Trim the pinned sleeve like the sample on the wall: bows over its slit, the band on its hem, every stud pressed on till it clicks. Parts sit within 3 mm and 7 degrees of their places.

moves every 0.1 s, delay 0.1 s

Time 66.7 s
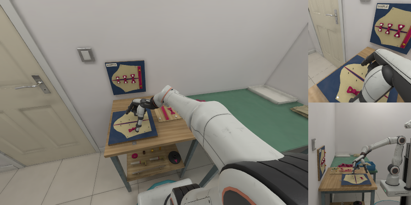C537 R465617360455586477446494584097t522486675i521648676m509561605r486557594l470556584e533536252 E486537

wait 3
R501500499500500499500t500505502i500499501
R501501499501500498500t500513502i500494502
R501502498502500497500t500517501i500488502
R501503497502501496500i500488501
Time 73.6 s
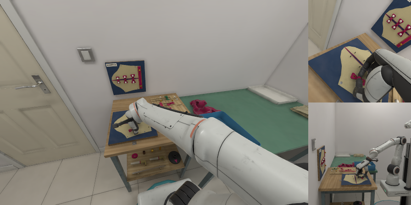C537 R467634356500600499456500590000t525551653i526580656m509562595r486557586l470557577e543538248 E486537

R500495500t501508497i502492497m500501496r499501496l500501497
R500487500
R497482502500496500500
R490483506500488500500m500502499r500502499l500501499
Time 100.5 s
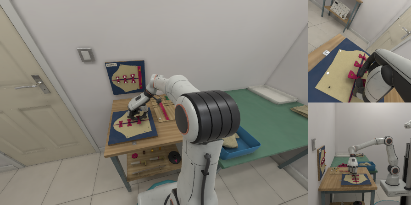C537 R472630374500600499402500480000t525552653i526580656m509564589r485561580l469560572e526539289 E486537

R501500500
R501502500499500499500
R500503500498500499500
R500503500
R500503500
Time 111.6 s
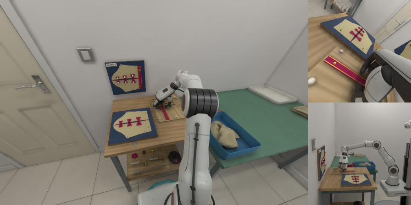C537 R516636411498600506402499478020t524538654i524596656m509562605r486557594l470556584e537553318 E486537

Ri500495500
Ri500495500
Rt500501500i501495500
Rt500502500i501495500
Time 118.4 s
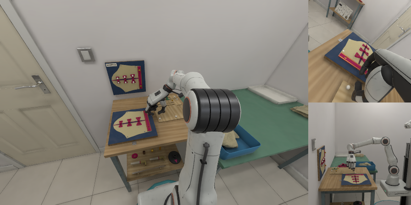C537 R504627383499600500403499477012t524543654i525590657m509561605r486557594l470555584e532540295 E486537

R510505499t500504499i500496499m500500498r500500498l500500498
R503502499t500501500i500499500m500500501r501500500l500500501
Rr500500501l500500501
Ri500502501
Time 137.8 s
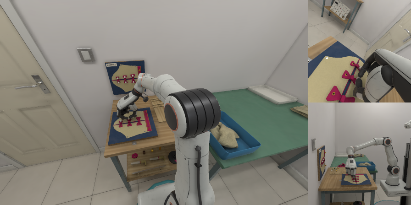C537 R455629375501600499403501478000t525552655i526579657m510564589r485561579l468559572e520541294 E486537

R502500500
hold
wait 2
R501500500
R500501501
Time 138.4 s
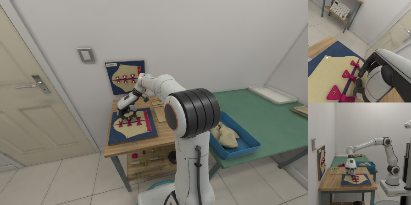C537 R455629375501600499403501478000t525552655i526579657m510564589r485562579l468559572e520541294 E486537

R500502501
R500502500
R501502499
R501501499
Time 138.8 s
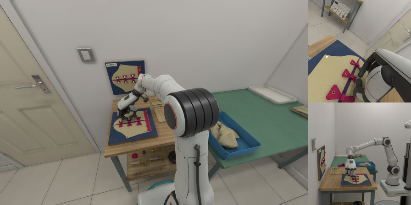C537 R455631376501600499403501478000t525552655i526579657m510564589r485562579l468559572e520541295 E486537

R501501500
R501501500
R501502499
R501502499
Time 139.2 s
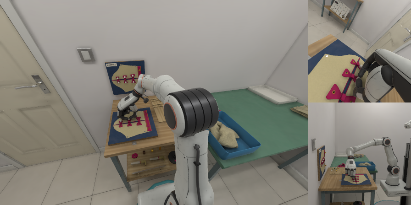C537 R455631376501600499403501478000t525552655i526579657m510564589r485562579l468559572e520541295 E486537

R501502499
R501504499t500507497i501493496
R501499499t501508497i502492496
Rt501509496i502491495
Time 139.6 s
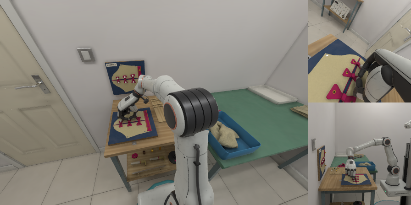C537 R455632376500600500403500478000t524552654i526579657m510564589r485562579l468559572e520541295 E486537

hold
hold
hold
hold
Rt501508497i501492496
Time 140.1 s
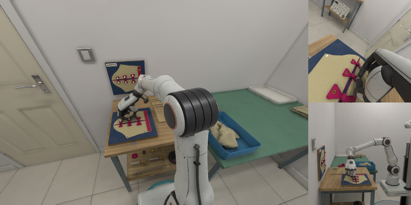C537 R455632376501600499403501478000t524552654i526579657m510564589r485562579l468559572e520541295 E486537

Rt501504498i501496498
R500499499t500499500i501500500
R500497499i500501500
R501495499t501500500i500499499m500498508r500497507l501498506
R502494499t501504499i500496498m499497515r501496513l502496511
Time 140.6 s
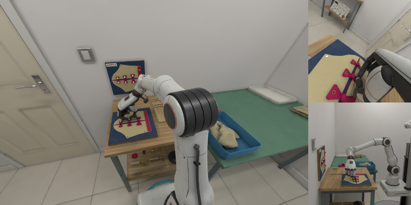C537 R455631376501600499403501478000t524551655i526580657m510564589r485561580l468559572e520541295 E486537

R503494500t501505498i501495498m499498510r500497508l502498507
R503495500t501506498i501494498m500500501r500500501l501500501
R502496500i501493497m500500496r500501496l500501497
R502498500t501506497m500500496r500501496l500501497
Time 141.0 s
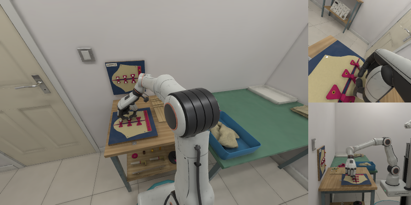C537 R455630376501600499403501478000t524553655i526580657m509562599r486558589l470556580e520541295 E486537

R502502500i501492495m500501497r500501497l500501497
R501505500t501508496i501491496m500501497r500501497
R501507499
R501508499t501512495m500500497r500501498l501501498
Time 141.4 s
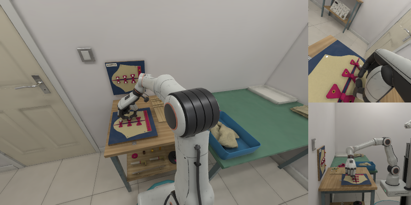C537 R455630376500600500403500478000t524551656i526577655m509563595r486559584l469558577e520541295 E486537

R501510499t501513493r500501498
R501511499t501513493i500497501m500501498r499501498l500501498
R501512499t500511494i499502504
R500512498t500508496i499503504m500500502r500499501l501499501
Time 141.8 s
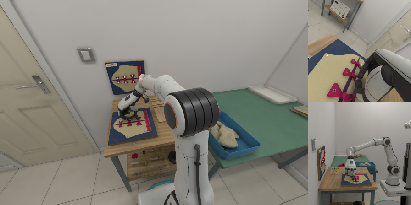C537 R456632377500600500402500478000t524550656i528570650m509563592r486560582l469559574e520541295 E486537

R499514498t501507497i499504505m500499503r500499503l501499503
R499516498
R500517498t502509496i499503505
R500500500500500500500
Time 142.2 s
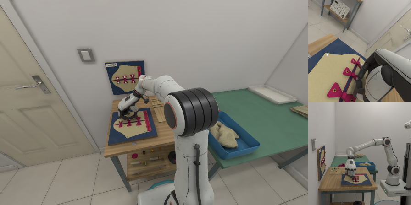C537 R455632377500600500402500478000t524550656i528569648m509562595r486559585l469558577e520541296 E486537

R500499499t501507497i498506507m500500501
R499501498
Rt501506498i499502503m500500502r500499501l501499501
Rm500500501
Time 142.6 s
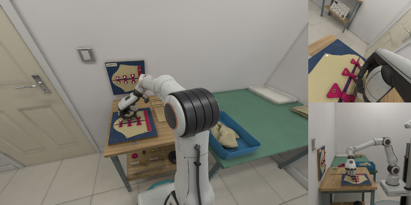C537 R455631376500600500402500478000t524554654i527574653m509562596r486559585l469558577e520541295 E486537

Rt501502500i500500502m500500501
R501503499t501502499m500500501r500500501
R501493499m500500502l500500501
R501480499
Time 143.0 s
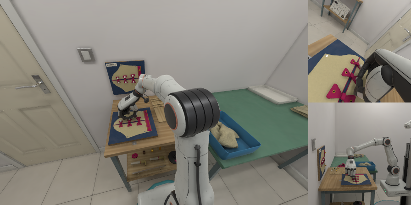C537 R456631376500600500402500478000t524555654i527574654m509562597r486558586l470557578e520541295 E486537

R500480499t501503499i500498500
Rt500504499m500500499l501500500
Rt500504499i500497499r500500499l501500499
R501500499t501505498i501496498m500500498r500500498
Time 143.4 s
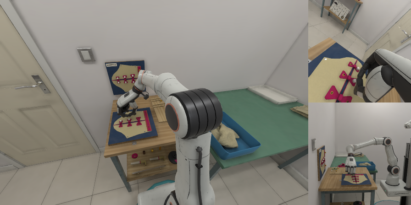C537 R455625376500600500402500478000t524556654i527574656m510562598r486558587l469557579e521540293 E486537

Rt501505498i501495498m500501498r500501498l500501498
R501500499t501506498
R501502500t500502500i500499500m500500496r500501496l501501497
R501504500t500501500i500501500m500500497r500501497l501501498
R501504499t500500499m499500500r499500500l501500500
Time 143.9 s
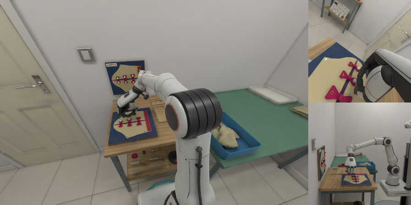C537 R456626376500600500402500478000t524557654i527574656m510563595r486559584l469558576e521540294 E486537

R501504499m499500502r500499502l500499502
R501504499i500499500m500500503r500499502
R501504499t501504498i501496498m500500503r500500502l501499502
R500504499t502511495i502490494m500500501l501500501
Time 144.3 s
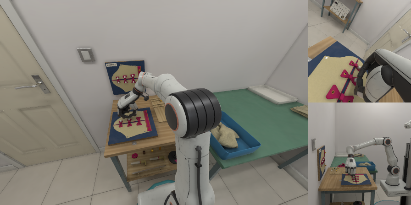C537 R456628376500600500402500478000t524556654i527575656m509563595r486559584l469557577e521541294 E486537

R500504499t501509496i501492496m500501496r500501497l501501498
R501504499t501503499i500497499m500500496l501501497
R501504499t500499500i499500500m500500496r500501496l500501497
R501505500i499501500m500500499r499501498
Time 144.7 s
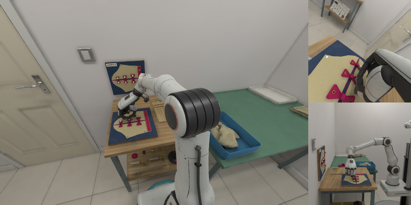C537 R456630376500600500402500478000t524558653i527574656m509563593r486560583l470558575e521541294 E486537

R501505500i500501500m500500502r499500501l500500501
R501507500t500502499i500499500m500499505r500499504l501499503
R501509499m500499505r500498505l501499504
R501510499t501503500m500500504r500499504l501499504
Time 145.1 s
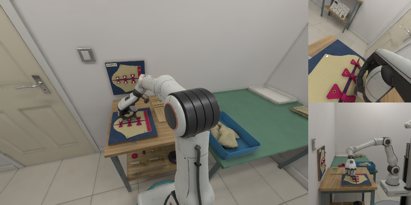C537 R455631376500600500402500478000t524556653i527574654m509562594r486559583l469558576e520541295 E486537

R502512500i500498501m500500503r500499503
R501514500m500500503
R501516499
R501518499
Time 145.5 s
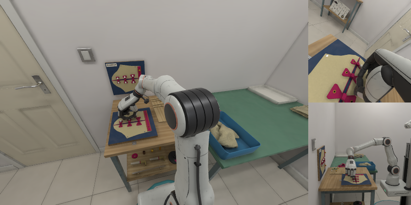C537 R455632376499600500402500478000t524555652i527574653m509562599r486558588l470557580e520541295 E486537

R502520500
R502522500
R500500500500500500500
R501500500500500499500
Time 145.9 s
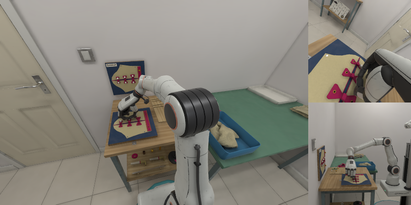C537 R455632377499600500402499478000t524555651i527574652m509562600r486558588l470557580e520541296 E486537

Rt501504500i500498501r500500501l501500501
Rt500504500i500497500
Rt501505499r500500499l501500500
Ri501496499m500500499l500500499
R502500499t501505499i501495499
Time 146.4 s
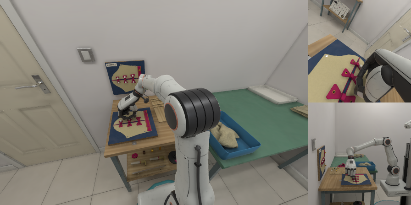C537 R455631376500600500402500478000t524557653i527574655m509562600r486558588l470556580e520541295 E486537

R502486499t501506498m500501498l500500499
R502475499i501494498r500501499
R501479499t501507497i501493497r500501498l501501499
Rt501508496i501493496m500500499l501501498
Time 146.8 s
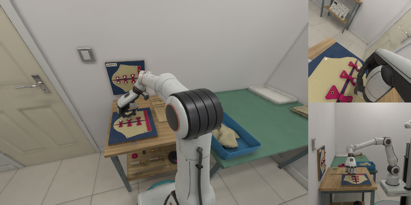C537 R456624376500600501402500478000t524557654i527573656m509563597r486558587l469557579e521540293 E486537

Rt501509496i501492496m500500499
Rm500500498r500500499
Rt502510495i502491495r500500499l500500499
Rt502511495i502490494r499501499
R501499499t501506497i500494497m500500496r499501496l500501497
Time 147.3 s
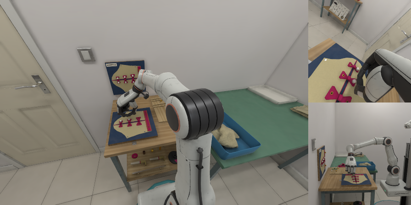C537 R456624376500600500402500478000t524557654i527573656m509563596r486559585l470557577e521540293 E486537

Rt501501499i500499499
Rt501501499i501500499m500501497r500501497
Rt501501499m500500501r500500501l501500501
Rm500500503r500500502l501499502
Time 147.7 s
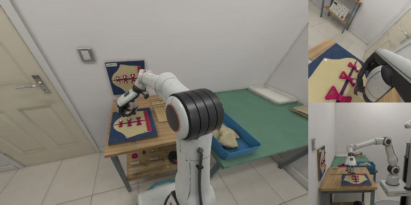C537 R456624376500600500402500478000t524556654i527574656m510563592r486560582l469558574e521540293 E486537

Rm500499504r500499503
R503494500t500499500i500501500m500500503r500499503l501499502
R507485500t500494500i499507500m499499506r500498504l500499502
R519479502t500489501i498513501m499500508r500497505l500499502
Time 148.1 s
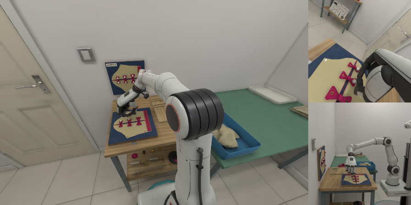C537 R456623376500600500402500478000t524556654i527575656m509562596r486559585l470557577e521540293 E486537

R534479505t500489500i498513500m500500508r500497505l500499502
R549484508499501500500i498508500m500500503r500500503l501500502
R558488510499502500500t500498500m500500502r500500503l501500502
R563493511499503499500r500501502l501500502
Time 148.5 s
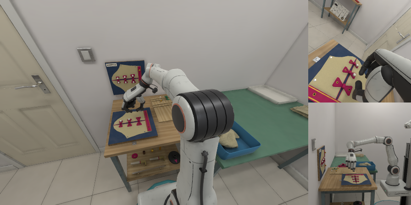C537 R469615378499600501402500479010t524544654i525589656m509562604r486555591l469556580e525539290 E486537

R564498511r500501502l500500502
R564501511499502499500r500501502l500500503
R563504511499503499500
R564506511499503498500
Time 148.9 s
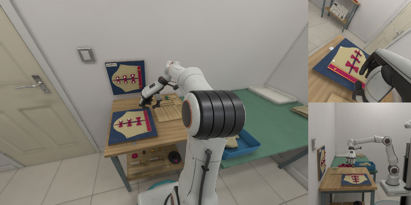C537 R496613383498600500402498482010t524544655i525590656m509562605r486557593l469556582e530539292 E486537

R564507511500502498500l501499501
R562509510500502498500
R563511510499502498500
R562514510499502499500
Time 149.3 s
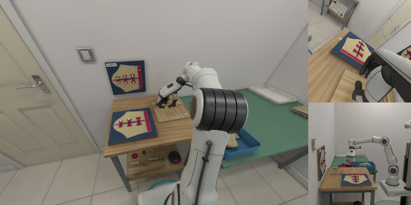C537 R524616388499600501401499486010t524544655i525590656m509562605r486557594l470555584e537541297 E486537

R561517510500502499500
R554518509500502498500
R547519508499502498500
R534518505
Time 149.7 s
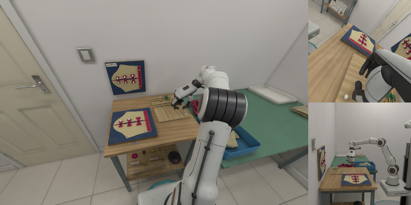C537 R549623393499600500401499490010t524544655i525590656m509562605r486557594l470555584e546547306 E486537

R521514503
R512509501
hold
hold
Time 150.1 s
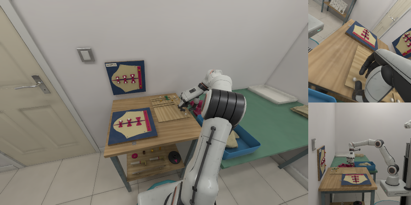C537 R560629395499600499400499491010t524544655i525590656m509562605r486557594l470555584e551551311 E486537

hold
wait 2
R499499499
hold
hold
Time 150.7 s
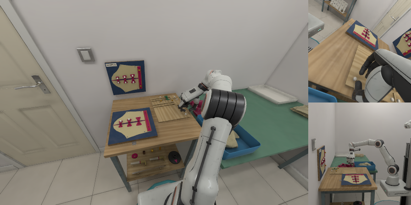C537 R560629395500600499400500491010t524544655i525590656m509562605r486557594l470555584e551550311 E486537

R499500499
R497503498
R496505497
R497507497501500500500
R497507498
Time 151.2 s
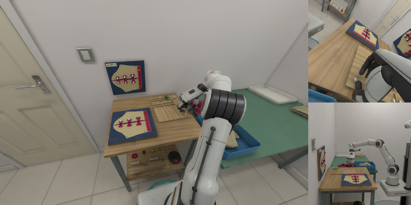C537 R559631394500600499400500491010t524544655i525590656m509562605r486557594l470555584e551550310 E486537

R498508499
R499508499
R500507499
R500505499
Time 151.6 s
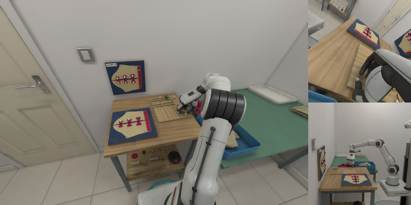C537 R559635394500600500400500491010t524544655i525590656m509562605r486557594l470555584e550550310 E486537

R500503499
hold
hold
Rt500502500i500499500
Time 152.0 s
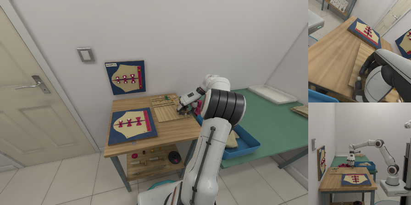C537 R559636394500600500400500491010t524544655i525590656m509562605r486557594l470555584e550550310 E486537

Rt500505500i500496500
hold
Rt500503500i500496500
Rt500502500i500496500
Rt500502500i501496500
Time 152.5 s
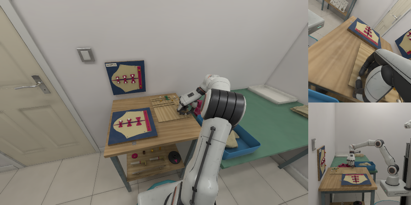C537 R559636394500600500400500491004t524549655i525586657m509562605r486557594l470555584e550550310 E486537

Rt500503500i501496500
Rt500503500i501496500
Rt500503500i500496500
Rt501500499i500499499
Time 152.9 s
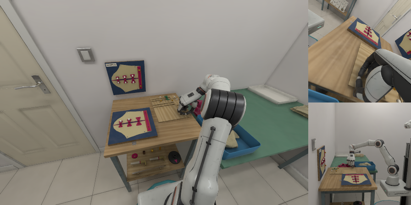C537 R559636394500600500400500491000t524552655i526582657m509562605r486557594l470555584e550550310 E486537

Rt501504497i501495497m500500497r500501497l500501498
Rt501506496i501494496m500500495r500500496l501500496
Rt500504498i500496498r500500496l501500496
Rt500505498i500495498m500500495r500500496l500501496
